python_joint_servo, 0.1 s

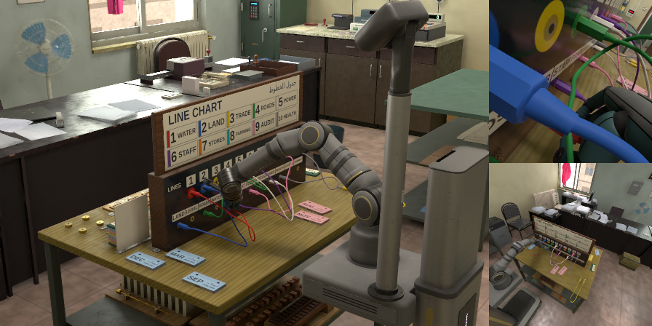R joints 14 52 30 82 100 -60 -32, 623 -46 65, 39 2 -92, 4 -100 0, 2, tips 14 29 89, 15 49 91, 6 38 53. Torso joints 553. Base. Camera -700 1530 942, 59 -74 -32, -78 -62 -1
arm.servo_j([0.249, 0.906, 0.528, 1.435, 1.744, -1.053, -0.552])
arm.gripper.move(0.002)
arm.move_thumb(0.014, 0.029, 0.089)
arm.move_index(0.015, 0.049, 0.091)
arm.move_middle(0.006, 0.038, 0.053)
torso.move(0.553)
base.move(0.000, 0.000, 0.000)

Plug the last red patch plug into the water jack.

arm.servo_j([0.235, 0.935, 0.523, 1.383, 1.739, -1.056, -0.565])
arm.gripper.move(0.000)
arm.move_thumb(0.018, 0.055, 0.071)
arm.move_index(0.021, 0.023, 0.070)
arm.move_middle(0.006, 0.037, 0.053)
